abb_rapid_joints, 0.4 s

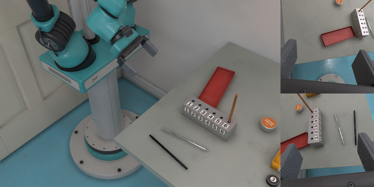R joints -17 5 137 53 -27 131, 477 -208 274, 84 7 -54, -2 -99 -15, 94. L joints 4 -4 122 34 21 124, 485 319 344, 70 -38 -61, -35 -92 18, 94. Camera 993 -824 937, -46 53 -71, 78 63 -3
T_ROB_R: MoveAbsJ [-16.9,5.1,136.7,52.7,-26.7,131.2], vmax, fine, tool0;
T_ROB_R: g_MoveTo 94.0;
T_ROB_L: MoveAbsJ [4.4,-3.7,121.7,34.4,21.0,123.9], vmax, fine, tool0;
T_ROB_L: g_MoveTo 94.0;

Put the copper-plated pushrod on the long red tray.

T_ROB_R: MoveAbsJ [-21.2,20.0,130.4,47.8,-38.4,136.5], vmax, fine, tool0;
